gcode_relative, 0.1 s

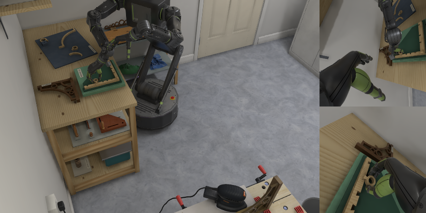R 613 -31 67, 1 -1 -100, 76 -65 1, 25, tips 15 26 124, 24 66 126, 6 67 125, -10 42 59, -22 40 53. L 612 196 361, 40 -13 -91, -1 99 -14, 96, tips 15 12 123, 21 -106 124, 4 -106 125, -13 -107 122, -28 -104 102. Base. Camera 1728 1132 1370, -61 -36 -71, -52 86 0

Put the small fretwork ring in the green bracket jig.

T1 G91 G1 X-0.1 Y-0.4 Z-1.2 A0.0 B0.0 C0.0 S10.8
T1 M100 (index) 0.2 1.3 0.4
T1 M100 (ring) 0.1 -0.4 1.7
T1 M100 (little) 0.6 -0.1 1.6
